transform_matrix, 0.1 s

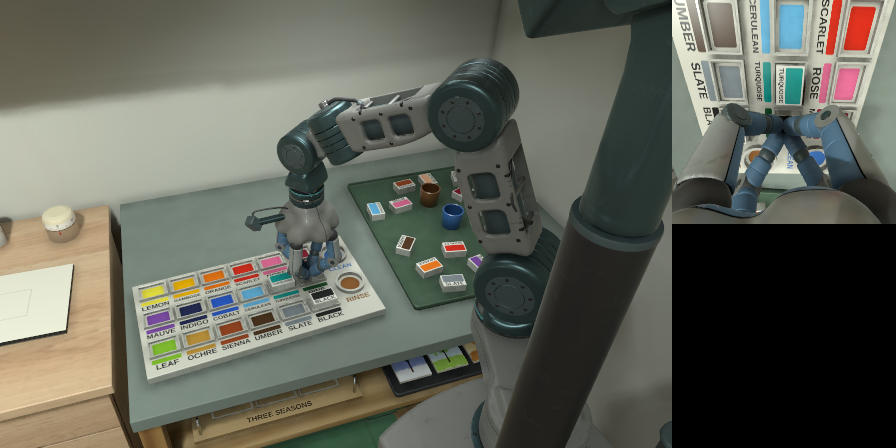R 500 160 48, 0 1 -100, 70 -71 0, 7, tips 0 -15 153, 12 0 153, 0 12 153, -11 0 152. Base. Camera -249 427 774, 72 -31 -62, -40 -92 0
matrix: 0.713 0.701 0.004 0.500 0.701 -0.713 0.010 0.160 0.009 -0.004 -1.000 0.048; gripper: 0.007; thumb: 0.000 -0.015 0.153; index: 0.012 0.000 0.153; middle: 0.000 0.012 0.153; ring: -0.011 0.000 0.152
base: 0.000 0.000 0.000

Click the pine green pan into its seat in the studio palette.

matrix: 0.722 0.692 0.005 0.504 0.692 -0.722 -0.002 0.156 0.002 0.004 -1.000 0.052; gripper: 0.000; thumb: 0.000 -0.009 0.152; index: 0.005 0.000 0.149; middle: 0.000 0.004 0.149; ring: -0.004 0.000 0.149
